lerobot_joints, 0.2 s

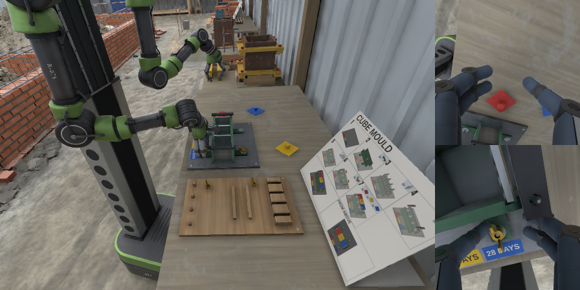R joints -31 -13 106 34 -70 111, 352 5 897, 10 0 -99, 5 -100 0, 41, tips 0 -30 145, 12 28 147, -12 28 146. L joints 68 -11 124 24 -80 145, 254 529 1012, 0 0 -100, 87 50 0, 39, tips 0 29 145, 12 -27 147, -12 -28 147. Torso joints 772. Base. Camera 637 -702 1500, -25 76 -60, 96 27 -6
{"right_j1.pos": -31.4, "right_j2.pos": -13.4, "right_j3.pos": 106.1, "right_j4.pos": 34.0, "right_j5.pos": -70.0, "right_j6.pos": 111.0, "right_grip.pos": 33, "right_thumb_x.pos": 0.0, "right_thumb_y.pos": -30.4, "right_thumb_z.pos": 145.4, "right_index_x.pos": 11.5, "right_index_y.pos": 28.1, "right_index_z.pos": 146.9, "right_middle_x.pos": -11.5, "right_middle_y.pos": 27.7, "right_middle_z.pos": 146.5, "left_j1.pos": 67.8, "left_j2.pos": -11.2, "left_j3.pos": 124.0, "left_j4.pos": 23.7, "left_j5.pos": -80.2, "left_j6.pos": 145.1, "left_grip.pos": 31, "left_thumb_x.pos": 0.0, "left_thumb_y.pos": 28.8, "left_thumb_z.pos": 145.4, "left_index_x.pos": 11.5, "left_index_y.pos": -27.5, "left_index_z.pos": 146.8, "left_middle_x.pos": -11.5, "left_middle_y.pos": -27.6, "left_middle_z.pos": 146.8, "t1.pos": 772.2, "forward.pos": 0.0, "left.pos": 0.0, "turn_left.pos": 0.0}

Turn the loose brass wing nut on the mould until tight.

{"right_j1.pos": -29.0, "right_j2.pos": -13.9, "right_j3.pos": 106.5, "right_j4.pos": 34.8, "right_j5.pos": -71.1, "right_j6.pos": 108.8, "right_grip.pos": 33, "right_thumb_x.pos": 0.0, "right_thumb_y.pos": -30.3, "right_thumb_z.pos": 145.2, "right_index_x.pos": 11.5, "right_index_y.pos": 28.8, "right_index_z.pos": 146.6, "right_middle_x.pos": -11.5, "right_middle_y.pos": 27.8, "right_middle_z.pos": 146.4, "left_j1.pos": 67.8, "left_j2.pos": -11.3, "left_j3.pos": 124.0, "left_j4.pos": 23.7, "left_j5.pos": -80.2, "left_j6.pos": 145.1, "left_grip.pos": 31, "left_thumb_x.pos": 0.0, "left_thumb_y.pos": 29.3, "left_thumb_z.pos": 145.4, "left_index_x.pos": 11.5, "left_index_y.pos": -27.4, "left_index_z.pos": 146.8, "left_middle_x.pos": -11.5, "left_middle_y.pos": -27.5, "left_middle_z.pos": 147.0, "t1.pos": 772.2, "forward.pos": 0.1, "left.pos": 0.0, "turn_left.pos": 0.0}
